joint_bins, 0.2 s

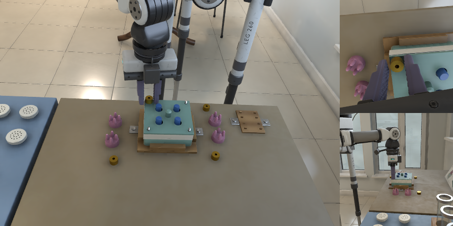R joints 67 97 -81 126 -79 92 29, 622 -23 67, -1 1 -100, -50 86 1, 24. Torso joints 516. Base. Camera 1074 155 489, -70 -19 -69, -33 94 8

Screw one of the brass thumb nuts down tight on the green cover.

127 123 131 129 124 134 39 56 128 128 128 128
